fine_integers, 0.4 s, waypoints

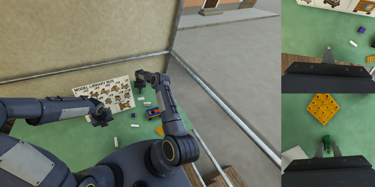R 660 -242 21, 0 0 -100, -33 -95 0, 29. L 340 95 182, 0 0 -100, 7 -100 0, 0. Base. Camera 45 -26 804, 58 -21 -79, -34 -94 0
66044,-24154,2131,30956,-5188,52,2855,34011,9536,18181,-31381,-1091,24,0,0,0,0

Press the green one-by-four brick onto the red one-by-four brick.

66050,-24164,2128,30958,-5189,35,0,34012,9529,18180,-31383,-1092,26,0,-16,-22,-4
